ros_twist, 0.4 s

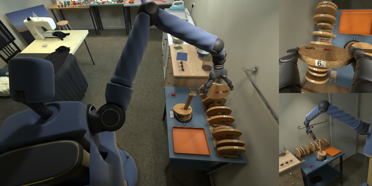R 216 -985 317, -37 -14 -92, 19 96 -22, 152, tips 0 -92 176, 15 86 179, -15 92 177. Base. Camera -281 -339 1060, 63 -9 -77, -20 -98 -5

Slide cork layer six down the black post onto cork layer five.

twist: {linear: {x: 0.025, y: 0.102, z: 0.148}, angular: {x: 0.16, y: 1.03, z: 0.09}}
gripper: {position: 0.143}
thumb: {thumb_x: 0.000, thumb_y: 0.000, thumb_z: 0.000}
index: {index_x: 0.000, index_y: 0.000, index_z: 0.000}
middle: {middle_x: 0.000, middle_y: 0.000, middle_z: 0.000}
cmd_vel: {linear: {x: 0.000, y: 0.000}, angular: {z: -0.002}}
